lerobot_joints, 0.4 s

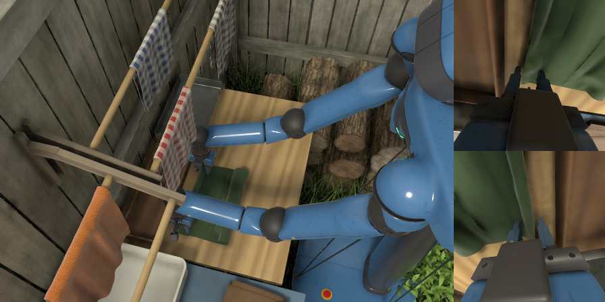R joints -17 45 42 -1 -84 -73, 663 -41 17, 6 0 -100, 100 0 6, 34. L joints -2 38 54 0 -90 -88, 662 199 18, 4 0 -100, -100 -1 -4, 35. Torso joints 662. Base. Camera 289 687 1423, 19 -50 -85, -96 -28 -5
{"right_j1.pos": -17.0, "right_j2.pos": 44.8, "right_j3.pos": 41.9, "right_j4.pos": -1.0, "right_j5.pos": -83.7, "right_j6.pos": -72.8, "right_grip.pos": 37, "left_j1.pos": -1.7, "left_j2.pos": 38.5, "left_j3.pos": 53.8, "left_j4.pos": 0.0, "left_j5.pos": -89.9, "left_j6.pos": -88.0, "left_grip.pos": 37, "t1.pos": 662.3, "forward.pos": 0.0, "left.pos": 0.0, "turn_left.pos": 0.0}

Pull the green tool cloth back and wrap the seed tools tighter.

{"right_j1.pos": -17.0, "right_j2.pos": 44.8, "right_j3.pos": 41.9, "right_j4.pos": -1.0, "right_j5.pos": -83.7, "right_j6.pos": -72.7, "right_grip.pos": 26, "left_j1.pos": -1.7, "left_j2.pos": 38.5, "left_j3.pos": 53.6, "left_j4.pos": 0.0, "left_j5.pos": -89.8, "left_j6.pos": -88.0, "left_grip.pos": 31, "t1.pos": 662.3, "forward.pos": 0.0, "left.pos": 0.1, "turn_left.pos": 0.0}
